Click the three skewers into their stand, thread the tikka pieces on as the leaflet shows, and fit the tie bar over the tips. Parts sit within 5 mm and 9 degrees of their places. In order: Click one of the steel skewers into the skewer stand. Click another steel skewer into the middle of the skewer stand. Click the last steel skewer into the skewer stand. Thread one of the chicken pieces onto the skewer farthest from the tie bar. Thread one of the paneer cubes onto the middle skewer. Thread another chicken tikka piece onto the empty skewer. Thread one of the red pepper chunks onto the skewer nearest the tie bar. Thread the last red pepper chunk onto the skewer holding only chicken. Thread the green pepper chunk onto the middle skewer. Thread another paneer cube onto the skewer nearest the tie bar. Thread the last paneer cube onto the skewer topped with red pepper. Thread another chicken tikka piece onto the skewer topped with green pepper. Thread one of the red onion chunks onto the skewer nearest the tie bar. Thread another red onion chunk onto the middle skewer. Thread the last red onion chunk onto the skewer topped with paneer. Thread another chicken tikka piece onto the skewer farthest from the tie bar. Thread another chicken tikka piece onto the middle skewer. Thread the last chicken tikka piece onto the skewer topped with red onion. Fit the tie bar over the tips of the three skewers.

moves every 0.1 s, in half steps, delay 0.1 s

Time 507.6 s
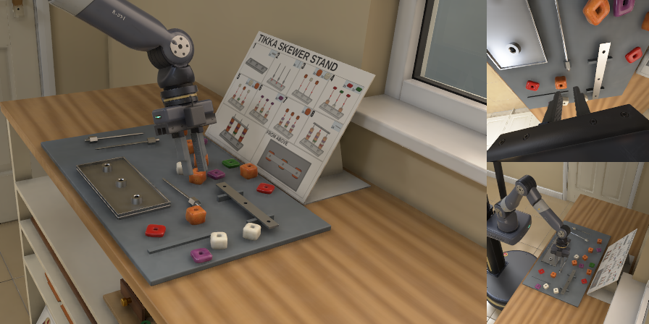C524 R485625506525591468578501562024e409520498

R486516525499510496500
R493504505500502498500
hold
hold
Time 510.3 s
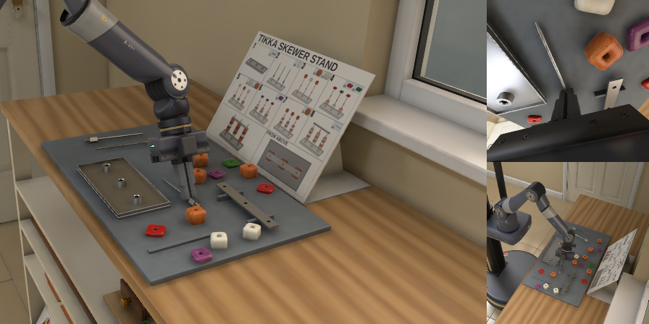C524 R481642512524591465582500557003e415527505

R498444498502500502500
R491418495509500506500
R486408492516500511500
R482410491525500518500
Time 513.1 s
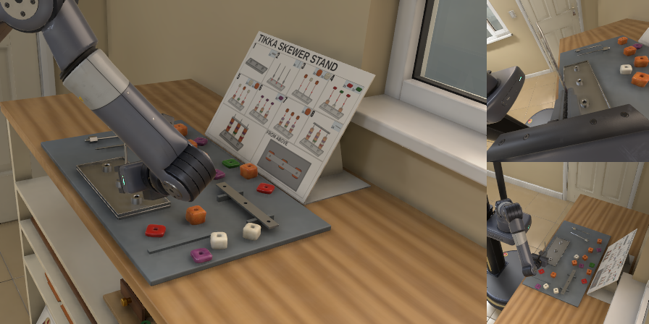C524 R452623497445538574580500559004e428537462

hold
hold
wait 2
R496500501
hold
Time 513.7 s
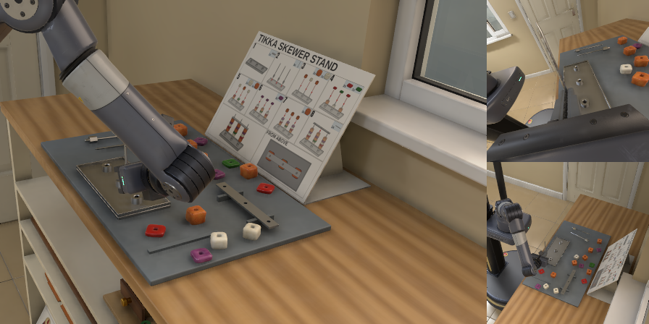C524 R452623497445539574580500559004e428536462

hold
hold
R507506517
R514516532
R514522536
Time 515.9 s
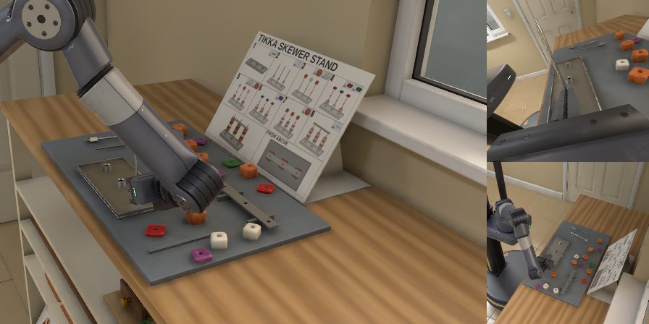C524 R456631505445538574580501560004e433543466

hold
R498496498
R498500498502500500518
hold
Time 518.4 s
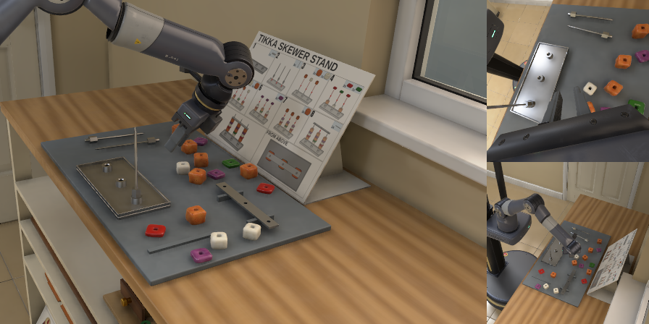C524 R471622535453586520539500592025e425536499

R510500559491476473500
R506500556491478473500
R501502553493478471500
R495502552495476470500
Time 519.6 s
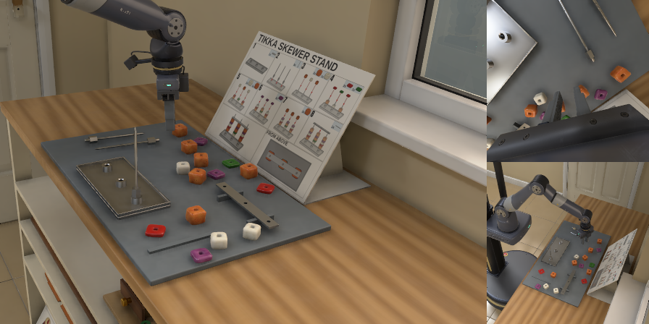C524 R464625567508600501489500599025e404525517

R451506533507476472500
R453506531507478472500
R453508531507478472500
R460506527508480478500
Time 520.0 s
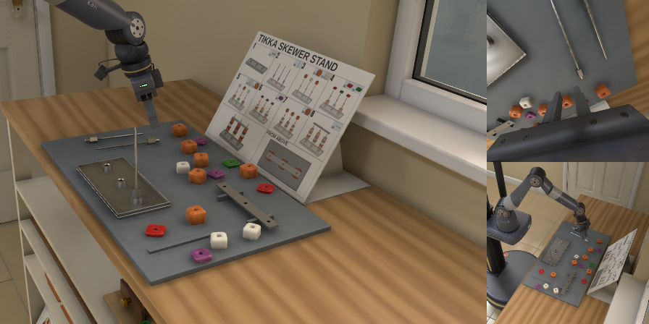C524 R452627576531595510470500595025e391518519

R471504519507486484500
R485500509
R494500501502498498500
R500500498500498500500
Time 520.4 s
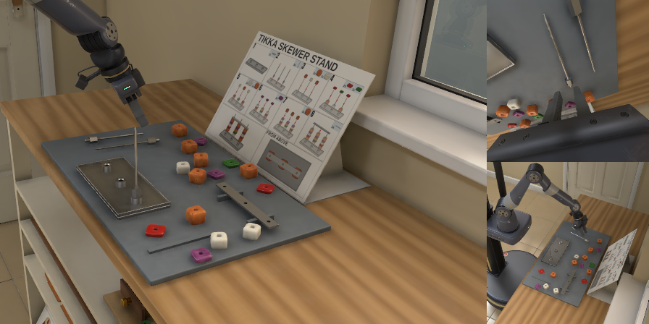C524 R447628580539591516462500592025e388517519

hold
hold
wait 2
R501498496
R503498495
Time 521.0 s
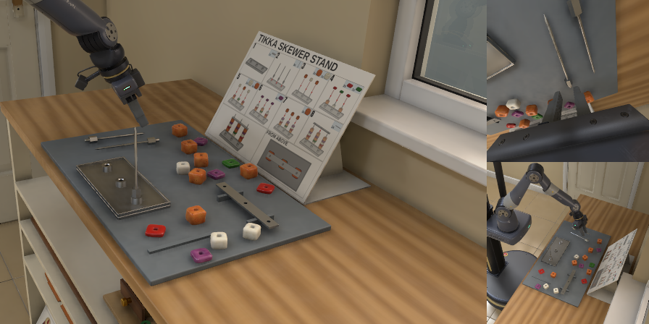C524 R447628580539591516461500592025e388517519

hold
hold
hold
R496516501
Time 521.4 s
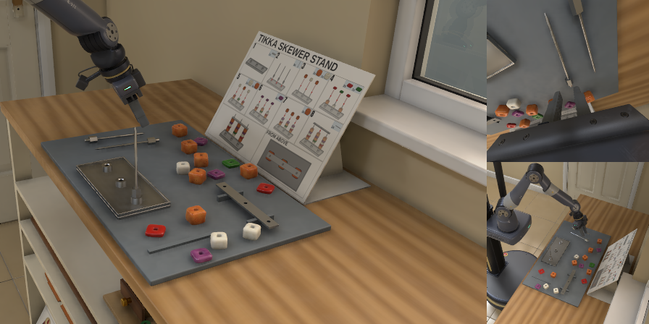C524 R447628579539591516461500592025e388517519

R494536503500502500500
R494548503
R496546501
R498536498
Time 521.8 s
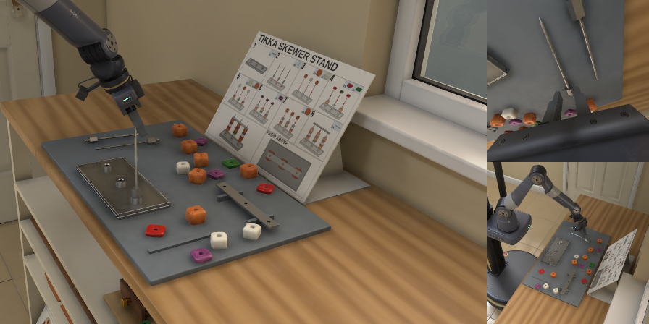C524 R447638580539591516462500592025e391521524

R500526498500500500475
R500514498
hold
hold
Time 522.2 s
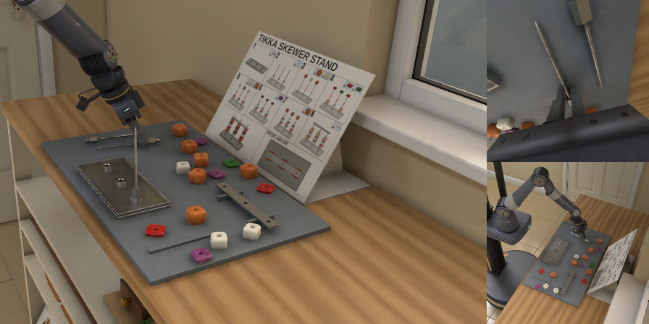C524 R447642580539591516462500592005e392523526

R500498498
hold
hold
hold
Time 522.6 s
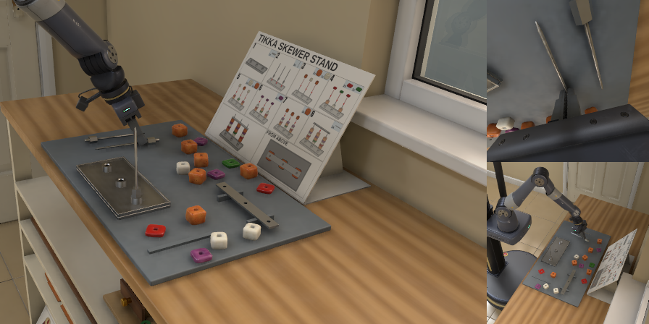C524 R447642580539591516462500592003e392523526

hold
R500474498
R499448496500498500500
R496436490499494504500
R495446485496488511500
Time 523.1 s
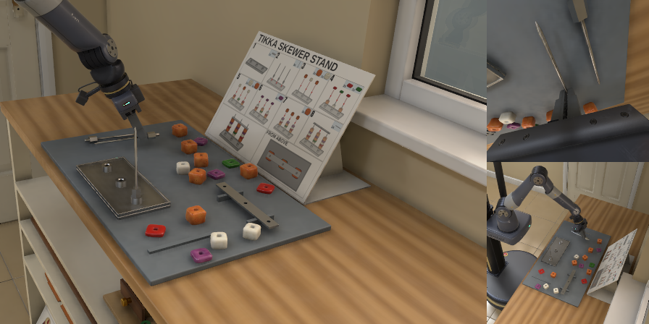C524 R446635580538591516461500592003e389519521

R497464480493482516500
R495482474491476518500
R493490473489474520500
R491490471488472522500
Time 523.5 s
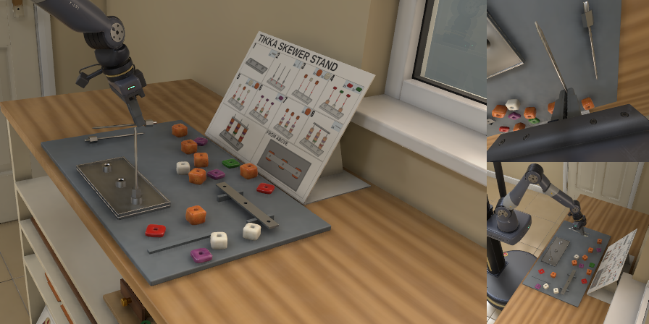C524 R446628576527595515450500586003e390516517

R493492471485472521500
R493492471483472519500
R492492469483470519500
R492492469483470517500
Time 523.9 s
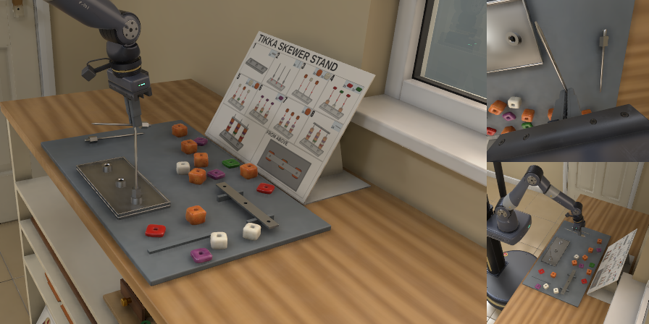C524 R444626569508599507431500572003e394517515

R492492469480472516500
R492492469478472516500
R495492470480472516500
R495492470480472514500
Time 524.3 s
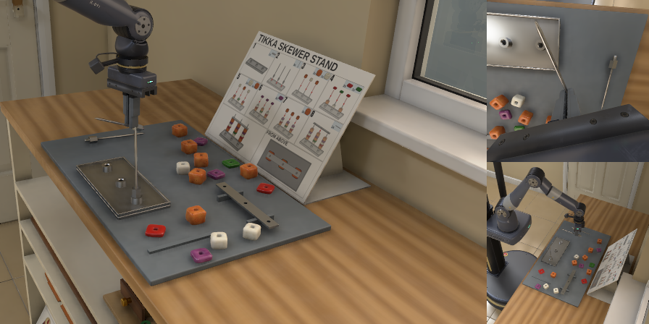C524 R442625563495600493417500555003e397520516

R492492469478472512500
R492492469477472510500
R492492469477472508500
R494490468475472508500
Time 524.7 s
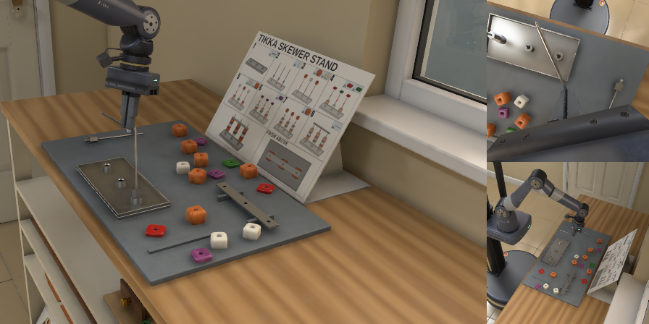C524 R441624557490596475407500536003e398522519

R494490468475472506500
R494492468475472506500
R494492468474472505500
R497492470476472502500
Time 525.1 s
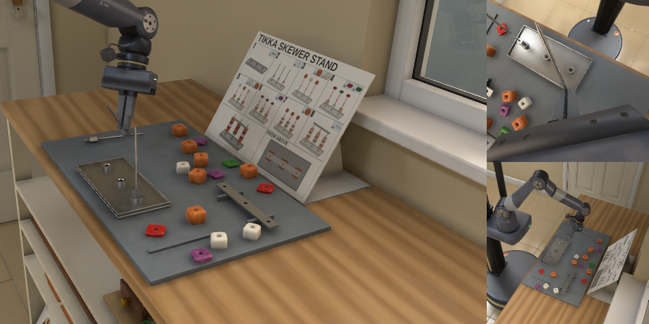C524 R440622550493589455401500516003e397524522

R499494470476472502500
R501496471476472500500
R503498473475472498500
R505498473473472499500
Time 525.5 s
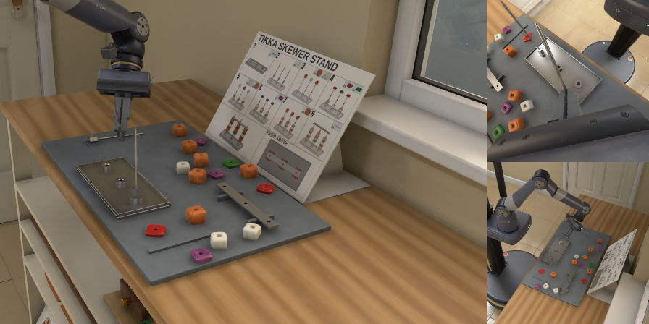C524 R440621545502581441400500497003e396525525

R507498472475472496500
R510500474475472494500
R512502476477472494500
R516502475476472492500
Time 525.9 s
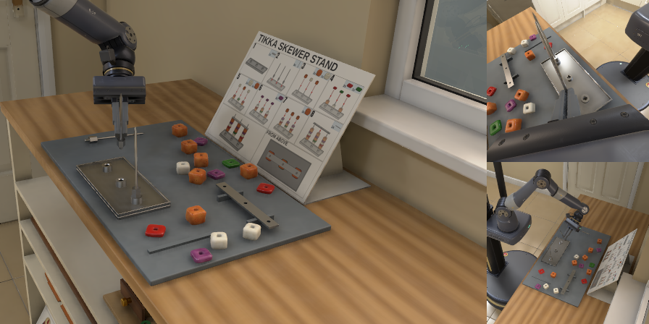C524 R442621540518568429403500476003e394527528

R516502477476472490500
R516504477476470490500
R514504477478472490500
R514504477480472489500
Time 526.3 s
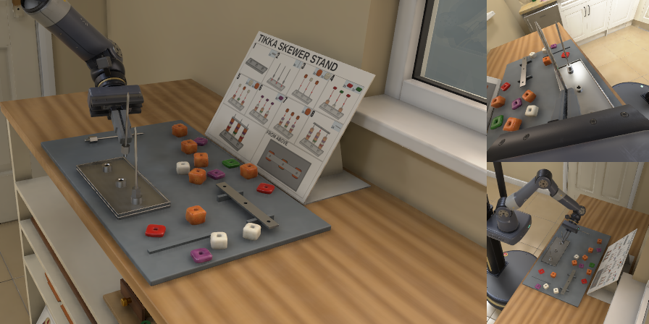C524 R446622534540550424412500453003e392529532

R513504481484476489500
R509502484488484492500
R505500491493492495500
hold
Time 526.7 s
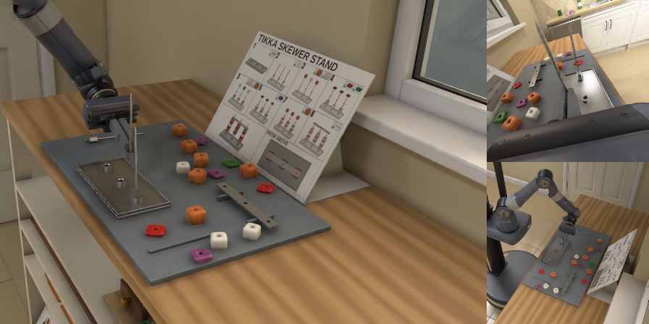C524 R449623531555539426420500441003e392530533

hold
hold
R490506477
R483512458
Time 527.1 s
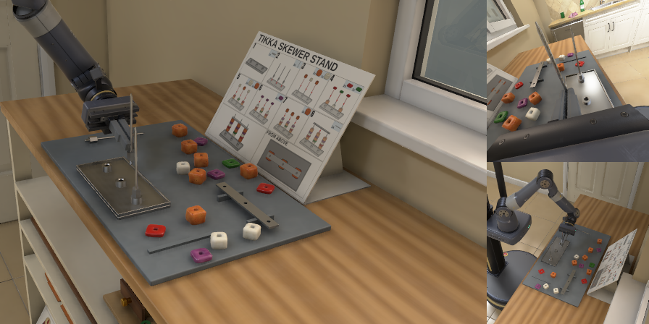C524 R448624530555538426420500440003e392530533

R482514454
R486514464
R492516477
R496516489
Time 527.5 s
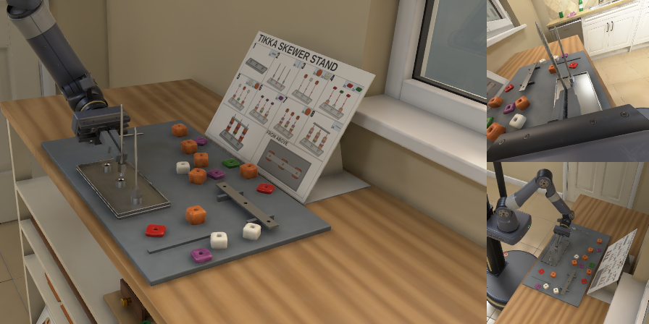C524 R445627522555538426420500440004e392529532

R499516496
R500518498
R500518498
R500518498
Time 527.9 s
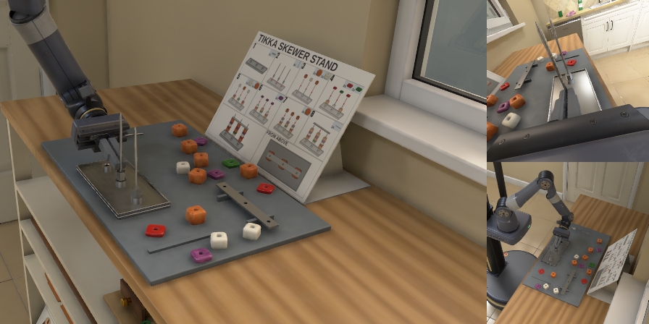C524 R445631522556537426420500440004e393532534

R500516498
hold
hold
R501504496
R501496496
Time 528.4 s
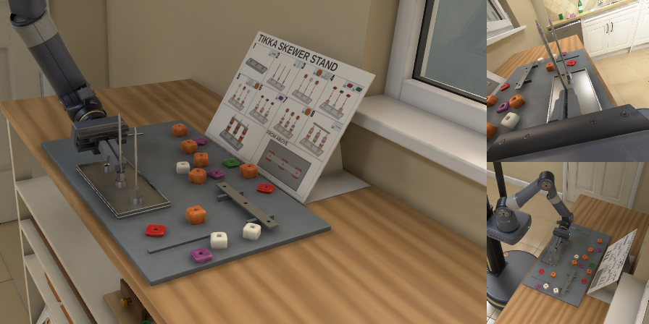C524 R445631522556536425420501440004e394533535

R499494496
hold
hold
R502496498
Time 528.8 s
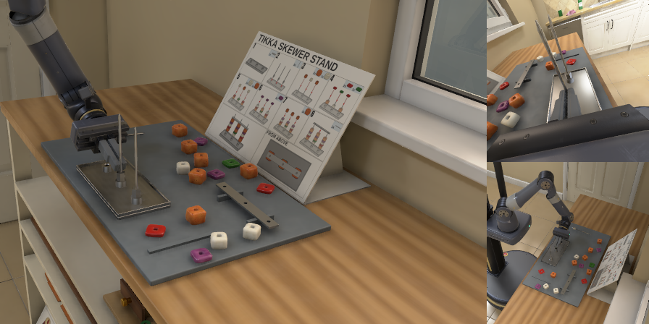C524 R445631522555539426420500440004e393532534

R502498498500500500518
hold
R499500496
hold
hold
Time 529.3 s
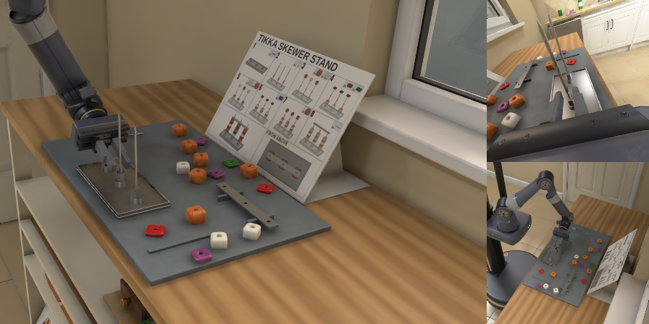C524 R445631522555539426420500440022e393532534

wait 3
R500500500
hold
R498500498
hold
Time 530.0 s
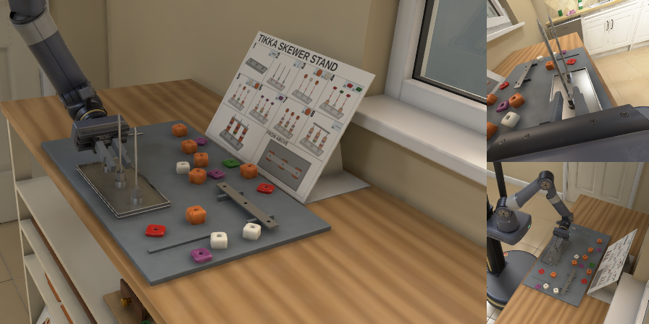C524 R445631522555539426420500440022e393532534

hold
R485490519
R472480539502498502500
R467472553507490505500
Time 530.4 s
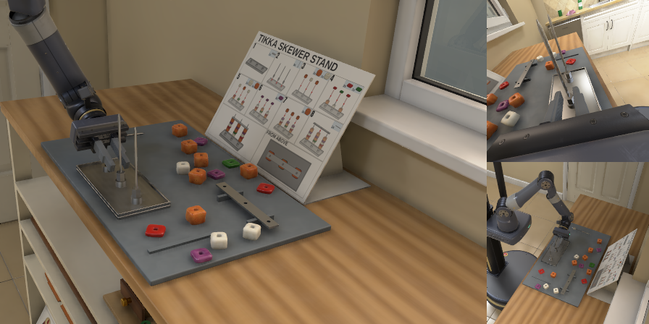C524 R443630525555539426420500440022e390531535

R469468556512484510503
R475462555517480515500
R483460552520476519500
R484462547520474521500
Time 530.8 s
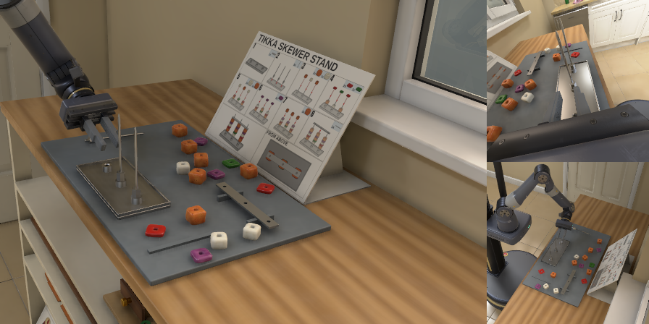C524 R437623537560551438428500430025e381521529

R486462547520474521500
R484462549518474521500
R484462549518474521500
R486462547516474524500
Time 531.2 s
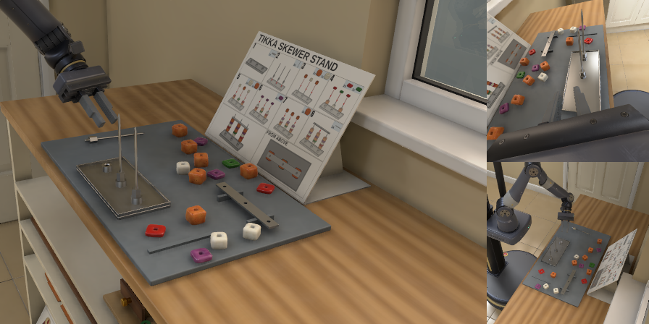C524 R433615548561567458444500417025e374512518

R486462547515474526500
R484462549513474526500
R484462549512476524500
R484460549513476526500
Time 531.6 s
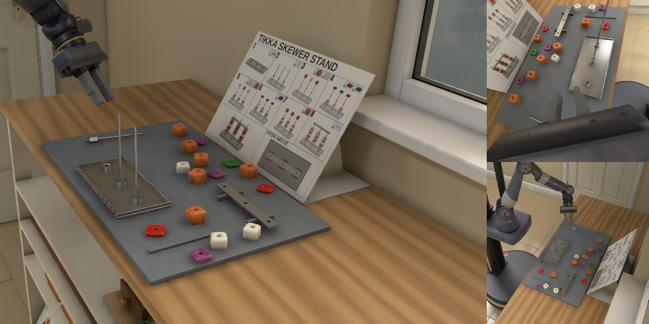C524 R430606559553581477461500408025e371507510

R484460547511474527500
R484464547509474527500
R486466545507474527500
R487474541505474528500
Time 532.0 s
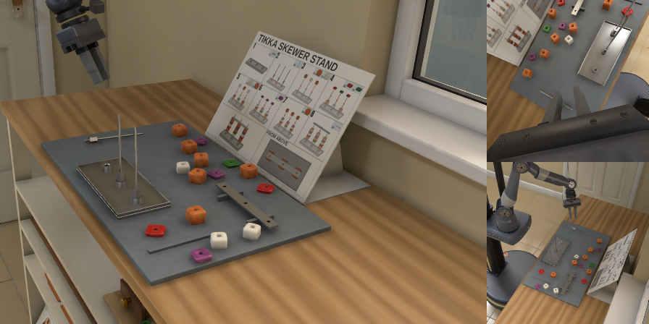C524 R426598570539592492479500402025e371505506

R486484537505474528500
R487496533503474530500
R490504526501474528500
R492514522501474528500
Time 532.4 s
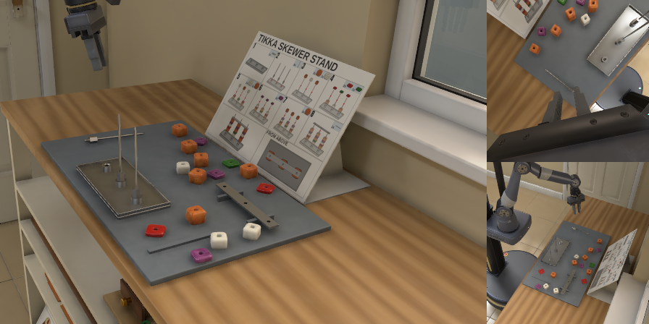C524 R423595577522598499496500400025e373506508

R493522516499474529500
R496534511497474527500
R497544507497474527500
R496552503495474527500
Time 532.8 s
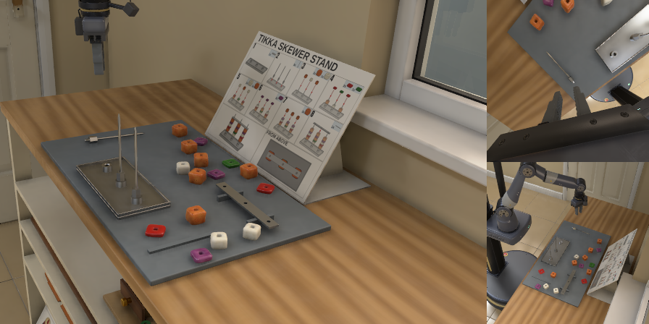C524 R422602582499600499519499402025e382513516

R498558498495474527500
R497560496493476528500
R499562496490476526500
R500560498490474524500
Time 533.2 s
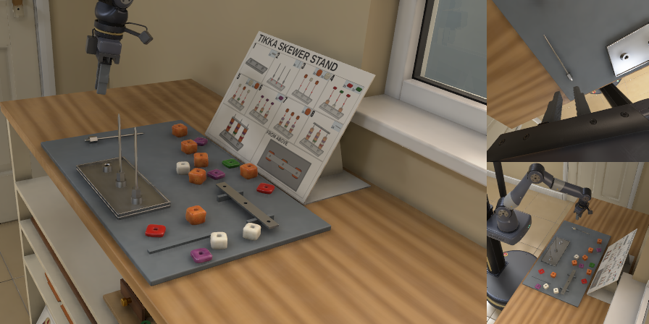C524 R421615582479597491537500407025e391523525

R498558498490476524500
R499548496489480520500
R499536496492484514500
R499516496497492507500
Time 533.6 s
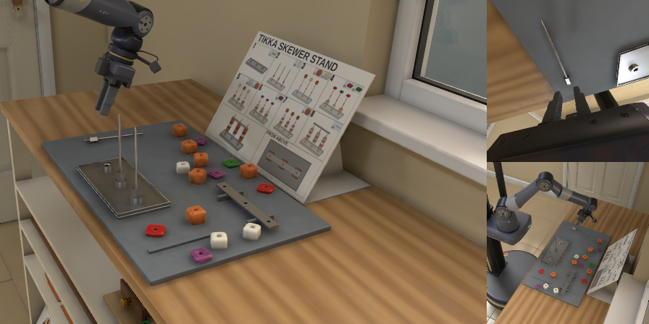C524 R421627582466592479552500415025e398534533

R499504496
hold
hold
R498518498
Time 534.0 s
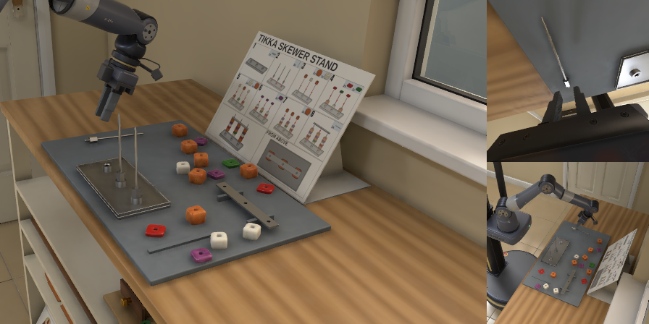C524 R421628582465591477554500416025e398535534

R496538499
R496548499
R498546498
R497538496
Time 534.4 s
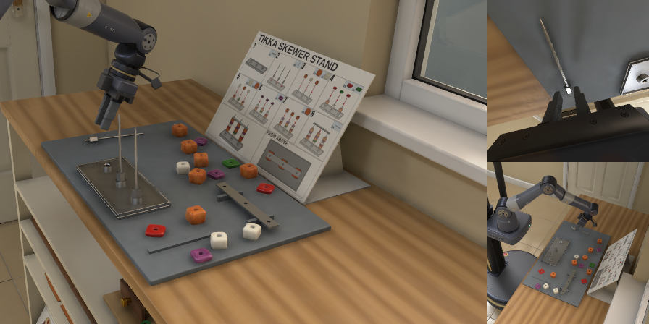C524 R421636582465591477554500416025e400539536

R498528498500500500475
R500514498
R500506498
hold
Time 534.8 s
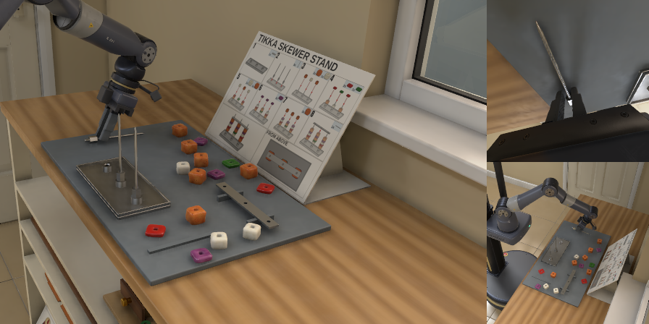C524 R421642582464591477554500416007e401541537

hold
hold
R500472498
R499444496502502498500
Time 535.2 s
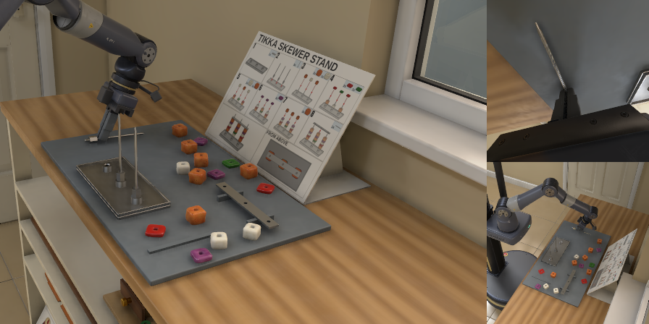C524 R421642582464591477554500416003e401541537

R503424491505508493500
R504420487508514486500
R507426483509520482500
R509438480510524478500
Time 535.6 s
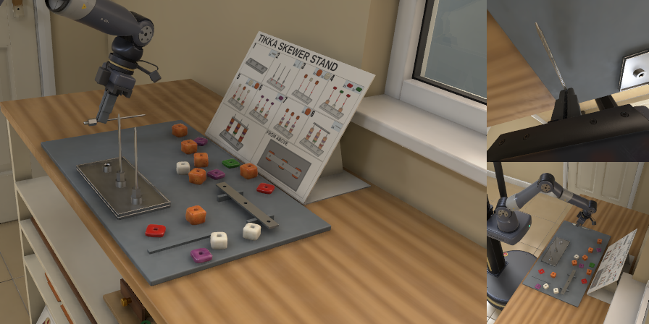C524 R421626581470594484548500412003e395527528

R510446478510526474500
R508446478510526474500
R509446480510524474500
R511446480507526472500
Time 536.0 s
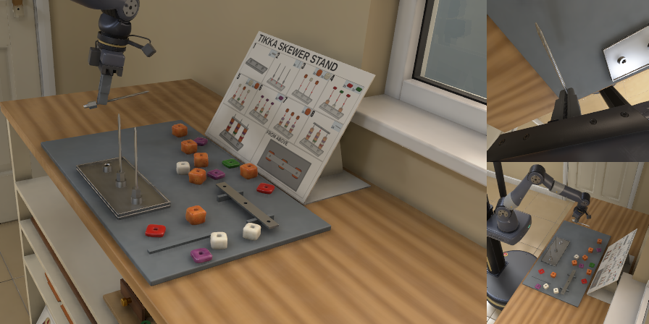C524 R424614576486599496530500404003e386515517

R508446478505526473500
R508446478503526471500
R508446478501526471500
R509448480501526471500
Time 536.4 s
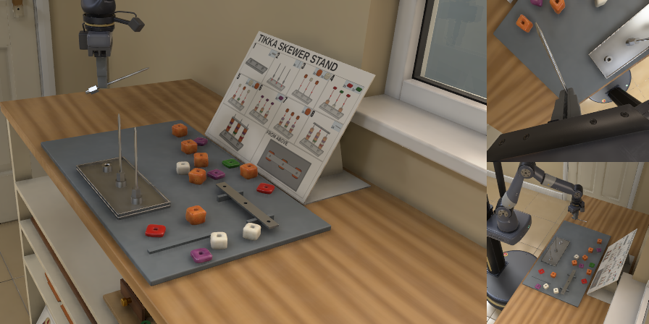C524 R426604573504600500513500401003e380509509

R511452480501526471500
R510458478499524472500
R510468476497524472500
R510478478495526472500
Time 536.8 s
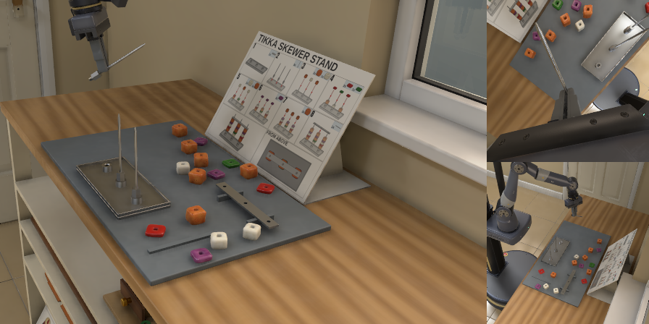C524 R428593568528596498491500400003e371504501

R512488478493526473500
R510500478493526473500
R510510478493526473500
R510520476491526473500
